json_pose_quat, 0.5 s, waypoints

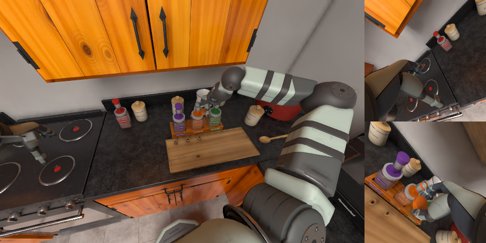R 506 -342 241, 0 0 -100, 96 -28 0, 33, tips 13 16 104, 20 61 105, 6 62 105, -8 35 48. L 471 231 351, 0 0 -100, -100 0 0, 81, tips 13 10 103, 18 -89 104, 3 -89 105, -11 -90 102. Base. Camera 125 -35 669, 62 -29 -73, -43 -90 0
{"right": {"position": [0.506, -0.342, 0.241], "rotation": [0.002, 0.801, 0.598, 0.000], "gripper": 0.033, "thumb": [0.013, 0.016, 0.104], "index": [0.020, 0.061, 0.105], "middle": [0.006, 0.062, 0.105], "ring": [-0.008, 0.035, 0.048]}, "left": {"position": [0.471, 0.231, 0.351], "rotation": [0.000, -0.707, 0.707, 0.001], "gripper": 0.081, "thumb": [0.013, 0.010, 0.103], "index": [0.018, -0.089, 0.104], "middle": [0.003, -0.089, 0.105], "ring": [-0.011, -0.090, 0.102]}, "base": [0.000, 0.000, 0.000]}

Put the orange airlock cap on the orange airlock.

{"right": {"position": [0.588, -0.358, 0.251], "rotation": [0.001, 0.799, 0.602, 0.000], "gripper": 0.019, "thumb": [0.014, 0.027, 0.102], "index": [0.020, 0.056, 0.104], "middle": [0.005, 0.056, 0.103], "ring": [-0.008, 0.036, 0.047]}, "left": {"position": [0.472, 0.231, 0.350]}}
